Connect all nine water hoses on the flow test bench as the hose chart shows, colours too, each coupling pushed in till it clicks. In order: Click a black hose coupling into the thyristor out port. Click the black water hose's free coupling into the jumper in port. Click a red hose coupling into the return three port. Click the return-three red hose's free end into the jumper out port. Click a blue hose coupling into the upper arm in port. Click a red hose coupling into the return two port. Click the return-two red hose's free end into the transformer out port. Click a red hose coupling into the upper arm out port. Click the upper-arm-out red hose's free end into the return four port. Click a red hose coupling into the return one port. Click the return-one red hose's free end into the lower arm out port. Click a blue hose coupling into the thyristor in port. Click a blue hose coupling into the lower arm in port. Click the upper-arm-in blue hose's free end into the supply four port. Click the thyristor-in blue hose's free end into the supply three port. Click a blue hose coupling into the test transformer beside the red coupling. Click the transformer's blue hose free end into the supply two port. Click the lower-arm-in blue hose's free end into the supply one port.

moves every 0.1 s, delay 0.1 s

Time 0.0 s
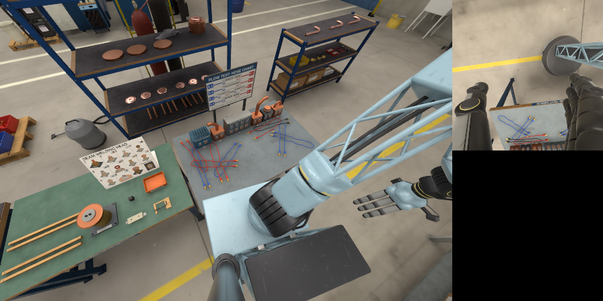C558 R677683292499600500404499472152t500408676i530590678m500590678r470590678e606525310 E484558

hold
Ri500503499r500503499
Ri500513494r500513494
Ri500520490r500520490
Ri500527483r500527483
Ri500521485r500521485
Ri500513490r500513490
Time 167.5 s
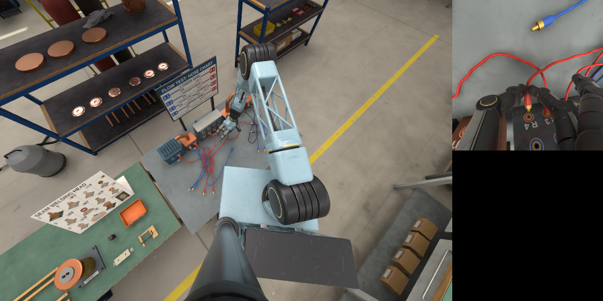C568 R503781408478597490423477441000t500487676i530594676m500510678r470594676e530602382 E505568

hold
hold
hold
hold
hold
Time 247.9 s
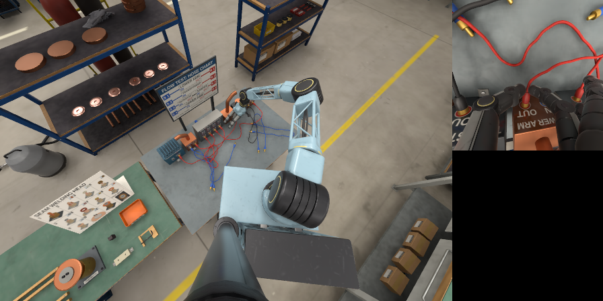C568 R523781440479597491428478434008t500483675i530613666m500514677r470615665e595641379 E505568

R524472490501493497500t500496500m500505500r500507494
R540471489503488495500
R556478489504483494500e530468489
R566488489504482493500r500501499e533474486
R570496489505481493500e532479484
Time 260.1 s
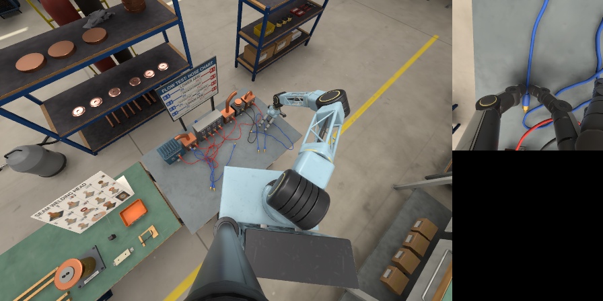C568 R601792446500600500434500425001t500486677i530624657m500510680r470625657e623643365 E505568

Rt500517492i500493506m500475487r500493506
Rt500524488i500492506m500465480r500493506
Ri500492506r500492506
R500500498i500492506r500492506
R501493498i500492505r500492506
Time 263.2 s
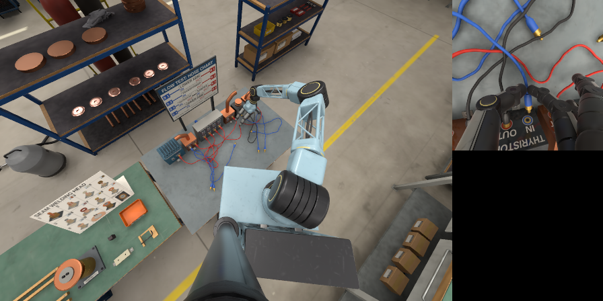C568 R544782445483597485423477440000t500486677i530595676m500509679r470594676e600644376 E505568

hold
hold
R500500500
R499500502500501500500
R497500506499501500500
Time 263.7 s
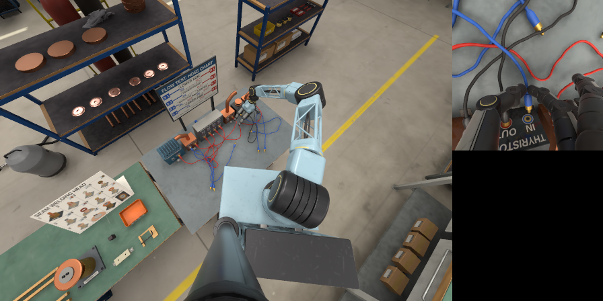C568 R543782446483597485423477440000t500486677i530595676m500509679r470594676e600644376 E505568

R494500508499500499500
R493500508
R494499507
R496499507
R496500506
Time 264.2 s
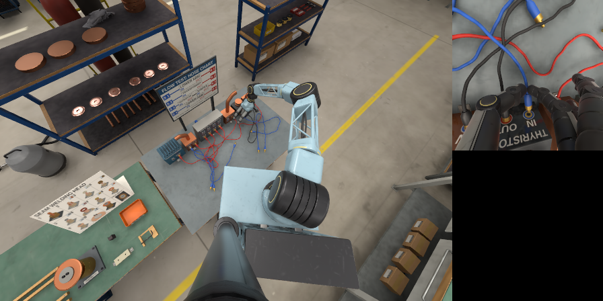C568 R541782449484597484423477441000t500486677i530595676m500509679r470594676e595646378 E505568

R496500505
R497500504
R498499502
hold
hold
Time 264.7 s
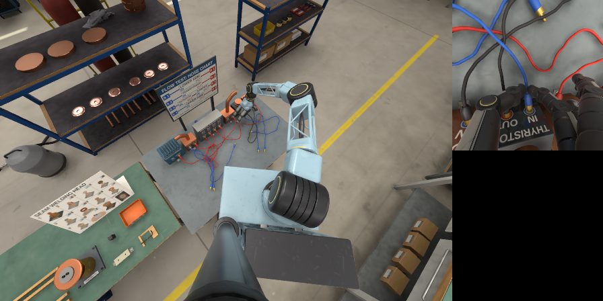C568 R540783452484597484423478441000t500486677i530595676m500509679r470594676e592647379 E505568

hold
R497499500502497502500
R495498500504495503500
R495498501504495503500
R495498504503496503500
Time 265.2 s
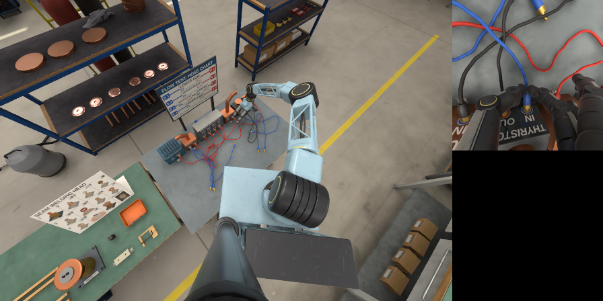C568 R538782451482597486426478437000t500486677i530595676m500509679r470594676e593647378 E505568

R493500506
R492500508
R490499509
R490499511
R490499510
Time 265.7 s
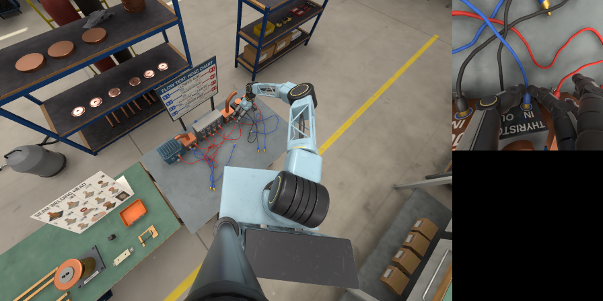C568 R537782454481597487428477435000t500486677i530595676m500509679r470594676e592648379 E505568

R493499506
R498498501
R502498497
R502498497
hold
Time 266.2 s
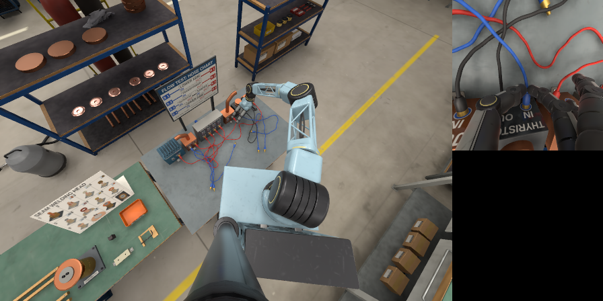C568 R537782452481597487428477434000t500486677i530595676m500509679r470594676e593647378 E505568

R499499500
hold
Rt500522489r500501500
R500498500t500515492i500508496m500477487r500508497
R500497500t500501497i500517491m500496496r500520489
R500497501t500492499i500521488m500510499r500522487
R500495500t500491500i500518488m500513500r500518487
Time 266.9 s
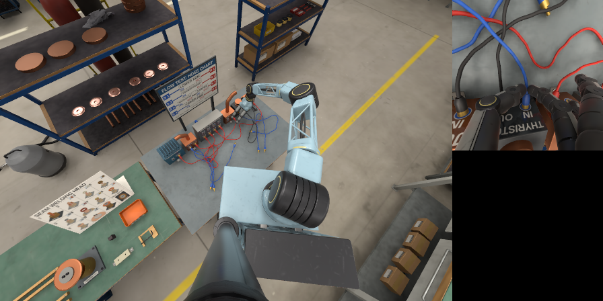C568 R537782452481597487428477435001t500486676i530603673m500509678r470603672e594647378 E505568

R502488497500502500500t500491501i500512491r500512490e510491498
R506480492500507500500t500495500i500508493m500506500r500505496
R510477487500517499500t500498500i500505495m500501500r500503497
R512479481500526499500i500504496r500505496
R512484477500532498500i500505496
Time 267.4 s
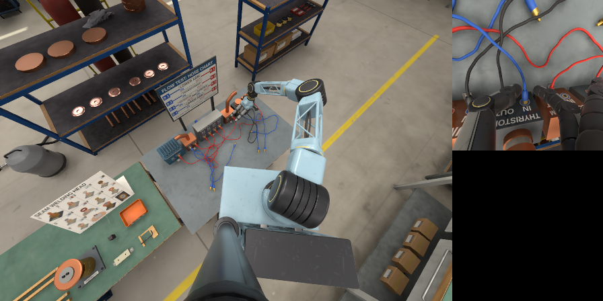C568 R540774449480598491418479447022t500476676i530621660m500521678r470621660e603634376 E505568

R513488476500533498500i500503497e518458494
R512492476500533499500i500503497r500501499
R513495475499532499500
R512496475499532499500e484455504
R512497475499533498500e469452508
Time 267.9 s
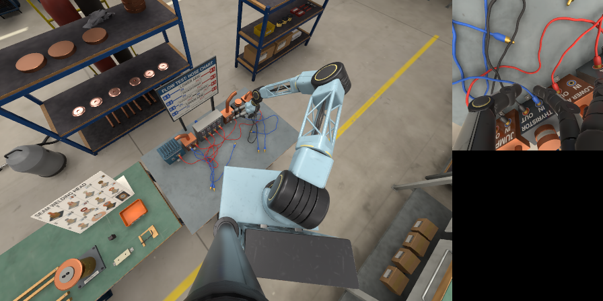C568 R546770437481598503402481501022t500476676i530624657m500521678r470624657e605612375 E505568

R512498475499534498500e459453509
R513499474498534498500
R514499474498535498500
R514499473498536498500
R513500473498536498500
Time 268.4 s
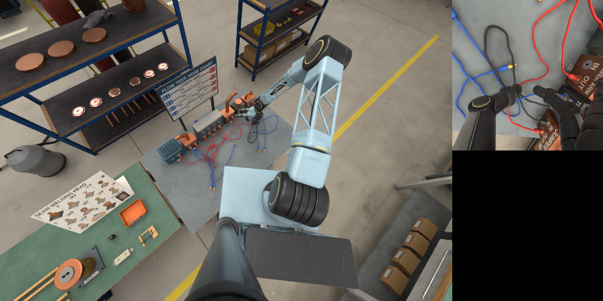C568 R552769425488599511417484554022t500476676i530625657m500521678r470624657e586595379 E505568

R514500473497536498500
R515500473497536499500
R515500472498537499500
R514500472498537499500
R513500473497536499500
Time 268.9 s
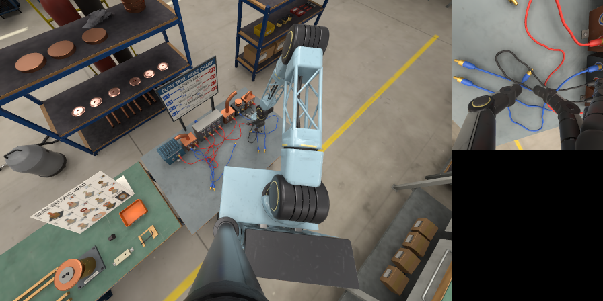C568 R560769411497599512468488594021t500476676i530625657m500521678r470624657e563586381 E505568

R514501473497536500500
R515501473497536500500
R515500472497536501500
R514500473498536501500
R515501472498537501500
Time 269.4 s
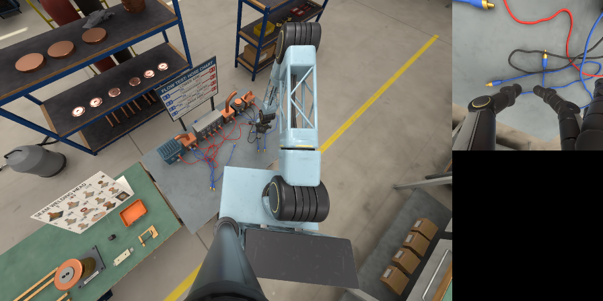C568 R568769397503600507532492594021t500476676i530625657m500521678r470624657e559584380 E505568

R515502472498537501500
R515502473498536502500
R515504473499536502500
R516506473499536502500
R515510473499536503500
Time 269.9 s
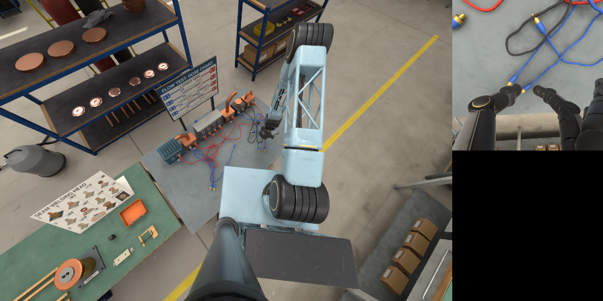C568 R575770383504600502584496554021t500476676i530625657m500521678r470624657e569585380 E505568

R513513476499536503500
R512519479500534502500
R508524485500529502500
R504528491500519501500
R502525498500509501500
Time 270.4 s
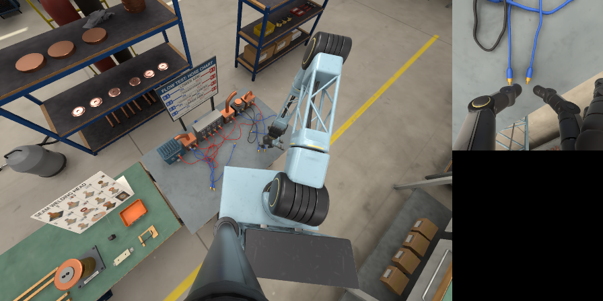C568 R581778371501600500600499496021t500476676i530625657m500521678r470624657e588593378 E505568

R500515500
R500505500
hold
hold
R502501510t500503500m500498500
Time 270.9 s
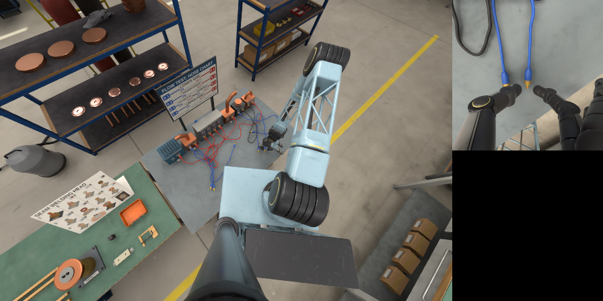C568 R582785371500600500599500488021t500476676i530625657m500521678r470624657e591600379 E505568

R504503521501501500500t500502499m500497499
R505507528t500509497i500496504m500487495r500496504
R505512527t500502500i500501500m500498500r500501500
R503516519t500505499i500498502m500493498r500498501
R501517509t500498501i500501499m500504502r500501498
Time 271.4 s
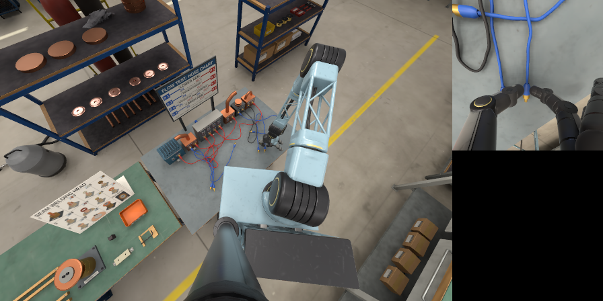C568 R584788382500600500599500487009t500481675i530624658m500514676r470624658e588604380 E505568

R500511502t500503499m500496499r500501499
R500504500t500498501m500504502r500505496
Ri500502498
Rt500497502
Rt500498502m500500501
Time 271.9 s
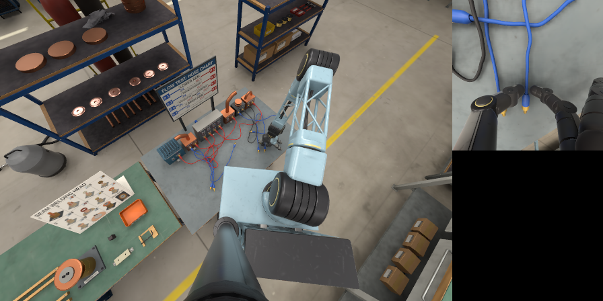C568 R584792383500600500599500487010t500482675i530623659m500515677r470624658e588607381 E505568

R500500500t500502501m500497501
R500499499t500503501m500496501
R500501499t500504500m500495500
R499502500t500505500m500494500
R500502500t500505500m500494500
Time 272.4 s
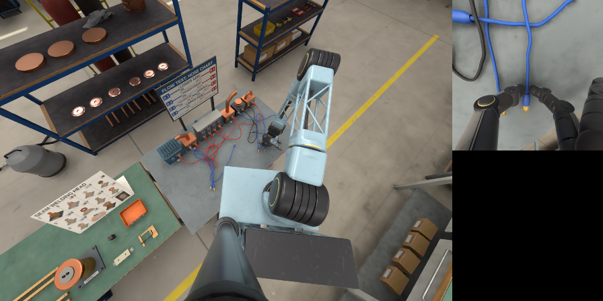C568 R584792383500600501599500487004t500485676i530622659m500512678r470625657e588607381 E505568

Rt500505500m500494500
R500503500t500506499m500493499
Rt500505498i500502498m500492497
Rt500514494i500499501m500480490r500497503
Rt500521490i500495504m500469483r500493506
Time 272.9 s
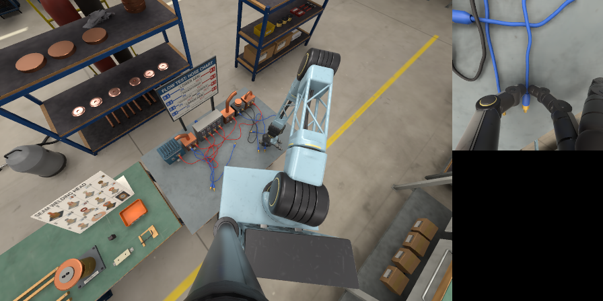C568 R584792383500600501599500487001t500486677i530622659m500510679r470625657e588607381 E505568

Rt500524488i500492506m500465480r500492506
R500502500i500491507r500492506
R501496501i500492506r500492506
R501488502i500492505r500492505
R500481503r500492505
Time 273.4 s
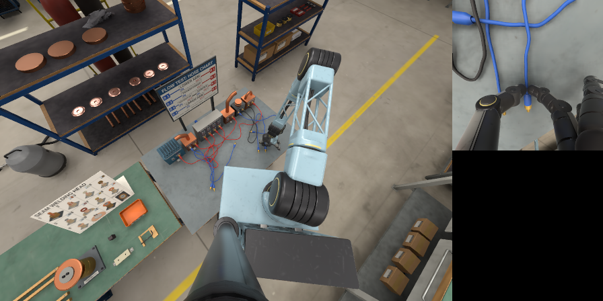C568 R584791383500600501599501487000t500486677i530611668m500509679r470613667e588606380 E505568

R500479503i500495503r500492505
R500481504i500493504r500492505
R501485503r500492505
R501491501r500494503
R500496500i500497501
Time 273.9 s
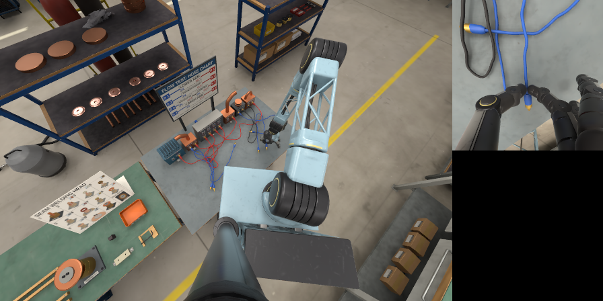C568 R584781385500600501599500487000t500486677i530601674m500509679r470600674e586597379 E505568

Rr500498501
Ri500497501r500497501
Ri500496501
hold
Ri500498501r500499500
R499499501500499500500
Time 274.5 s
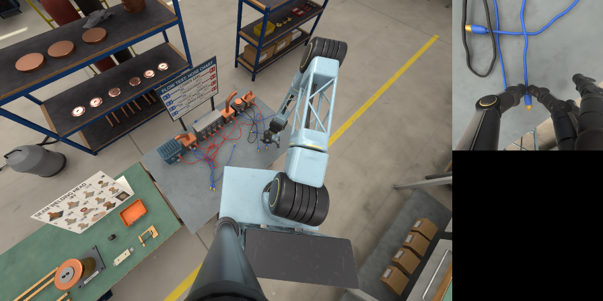C568 R584781385500600501599500487000t500486677i530595676m500509679r470595676e586596379 E505568

R493497503499494499500
R486494506499486499500
R481492509499476499500
R481491509499469498500
R481492508499465497500
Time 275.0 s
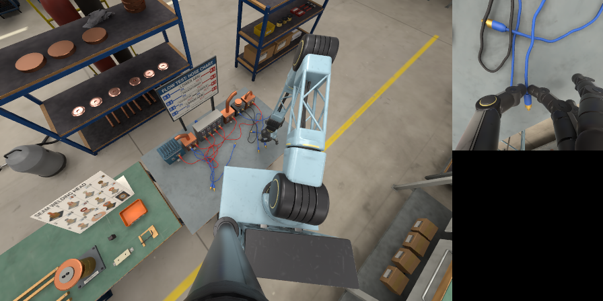C568 R579779387501600500599499512000t500486677i530594676m500509679r470594676e579594381 E505568

R481492507500464497500
R480493508500463498500
R482493509500464498500
R482493509500464497500
R480493508501464497500
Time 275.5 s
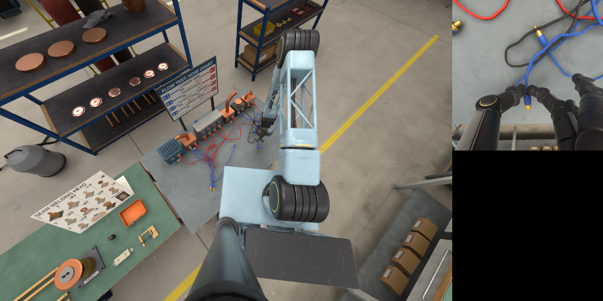C568 R569775392505600502572495569000t500486677i530594676m500509679r470594676e561591382 E505568

R479494508501463497500
R481495508501463498500
R482495509501464498500
R482496509502464499500
R481496510503464499500e479498498
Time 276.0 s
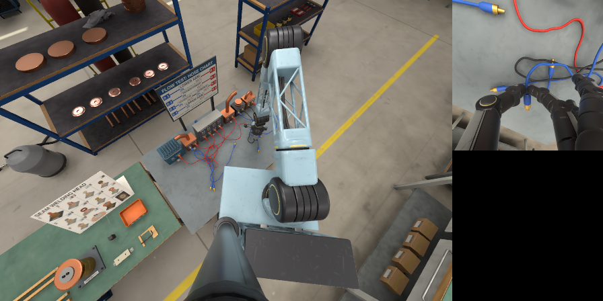C568 R559772396506600507514492599000t500486677i530594676m500509679r470594676e547588381 E505568

R482497510502464499500m500467481e481499498
R482498510502463499500
R482498510503463500500
R482499510503464501500
R483499510502464501500
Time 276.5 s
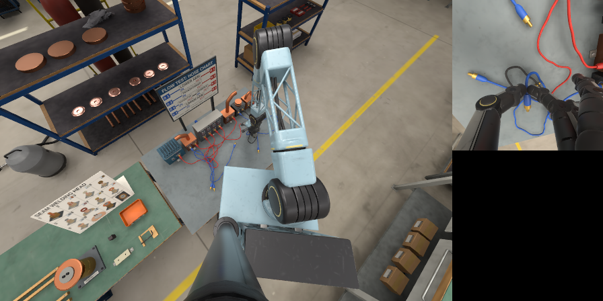C568 R550771401499599514450488586000t500486677i530594676m500508679r470594676e539588380 E505568

R484501511502464501500
R484501512503464501500
R484502512502464501500
R484502511502465502500
R489502509501474502500
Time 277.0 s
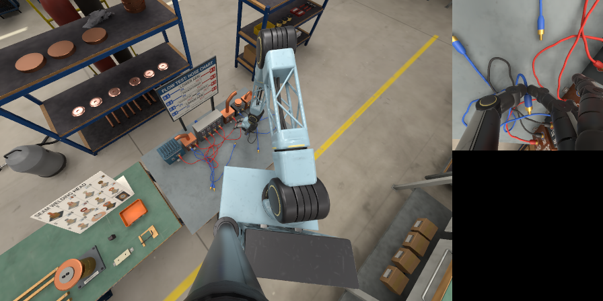C568 R540772408488598513406484532000t500486677i530594676m500508679r470594676e546589382 E505568

R494501505500484502500
R495500504500490501500
R496501502500491501500e522504501
R495501502500490501500e528505500
R496502503501490501500e545508500
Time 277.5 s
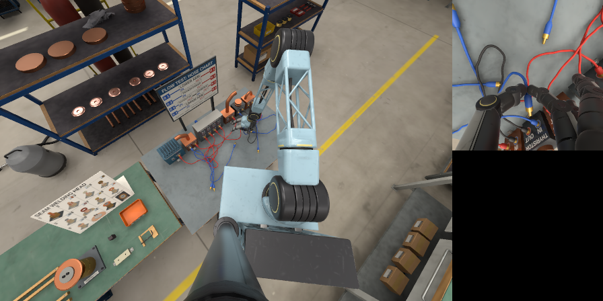C568 R537772410483598510402483509000t500486677i530594676m500508678r470594676e560591382 E505568

R497501504501490501500e560514497
R496501503500489501500e572521494
R495501505500486502500e569526492
R494501505500485502500e558528491
R492501505500485502500e547527491
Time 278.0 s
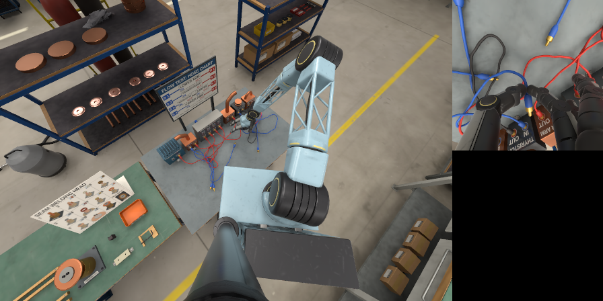C568 R534773412480598507402481489000t500486677i530594676m500508678r470594676e583598380 E505568

R492502506501484502500e543531490
R491502508501481502500
R491503508500477502500
R488506511500476503500
R483517517500479502500
